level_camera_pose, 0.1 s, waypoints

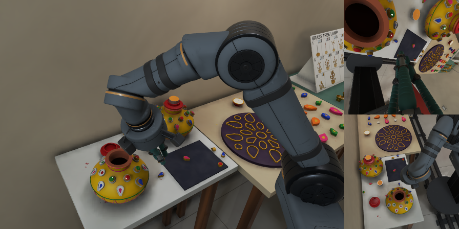R 7 542 532, 26 91 33, -30 -25 92, 14. Base. Camera 1426, 4 59 81, 100 -7 0
R502635383526591533470475592014 B500500500

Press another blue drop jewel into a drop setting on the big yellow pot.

R493634374531586540464472589000
